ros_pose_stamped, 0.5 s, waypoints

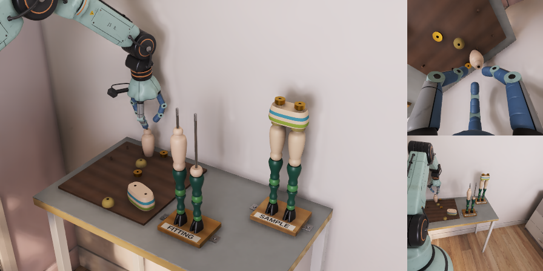R 630 -12 879, 12 7 -99, 86 49 14, 31, tips 0 -23 147, 20 12 146, -20 11 147. Camera -302 -1070 1620, 65 58 -50, 66 -75 -1
pose: {position: {x: 0.6302, y: -0.0116, z: 0.8789}, orientation: {x: 0.502, y: 0.862, z: 0.059, w: 0.034}}
gripper: {position: 0.0305}
thumb: {thumb_x: 0.0000, thumb_y: -0.0234, thumb_z: 0.1468}
index: {index_x: 0.0199, index_y: 0.0116, index_z: 0.1461}
middle: {middle_x: -0.0204, middle_y: 0.0112, middle_z: 0.1466}

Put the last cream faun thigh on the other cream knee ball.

pose: {position: {x: 0.6369, y: 0.0001, z: 0.8645}, orientation: {x: 0.498, y: 0.864, z: 0.063, w: 0.035}}
thumb: {thumb_x: 0.0000, thumb_y: -0.0235, thumb_z: 0.1468}
index: {index_x: 0.0198, index_y: 0.0116, index_z: 0.1462}
middle: {middle_x: -0.0210, middle_y: 0.0118, middle_z: 0.1467}
